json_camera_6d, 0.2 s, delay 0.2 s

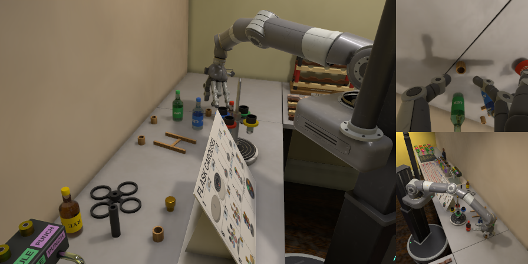R 61 -160 1533, -21 91 35, 41 40 -82, 49, tips 0 -37 176, 30 124 157, 0 35 178, -30 122 160. Base. Camera 660, 3 -88 -47
{"arm": {"position": [0.061, -0.160, 1.533], "rotation": [0.889, 0.026, 0.458, 0.409, 0.405, -0.818], "gripper": 0.049, "thumb": [0.000, -0.037, 0.176], "index": [0.030, 0.124, 0.157], "middle": [0.000, 0.035, 0.178], "ring": [-0.030, 0.122, 0.160]}, "base": [0.000, 0.000, 0.000]}

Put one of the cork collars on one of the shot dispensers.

{"arm": {"position": [0.059, -0.149, 1.539], "rotation": [0.889, 0.027, 0.456, 0.407, 0.408, -0.817], "gripper": 0.050, "thumb": [0.000, -0.038, 0.176], "index": [0.030, 0.125, 0.157], "middle": [0.000, 0.036, 0.178], "ring": [-0.030, 0.126, 0.155]}, "base": [0.000, 0.000, 0.000]}
